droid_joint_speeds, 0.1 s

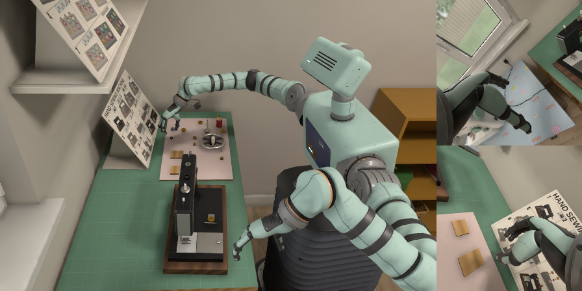R joints 35 78 -19 92 99 -67 17, 557 -424 145, 0 1 -100, 95 30 0, 36, tips 13 15 104, 20 64 106, 6 64 105. L joints 14 93 32 125 122 -106 74, 413 362 343, 0 0 -100, -100 0 0, 81, tips 13 10 103, 18 -89 104, 3 -90 105. Torso joints 188. Base. Camera 604 809 966, -16 -79 -59, -98 18 3

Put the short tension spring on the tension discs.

[-0.25, -0.14, 0.17, -0.65, 0.22, 0.19, -0.86, 0.55, 0.000, 0.000, 0.000, 0.000, 0.000, 0.000, 0.000, 0.000, 0.000, 0.00, 0.00, 0.00, 0.00, 0.00, 0.00, 0.00, 0.00, 0.000, 0.000, 0.000, 0.000, 0.000, 0.000, 0.000, 0.000, 0.000, 0.000, 0.000, 0.000, 0.00]
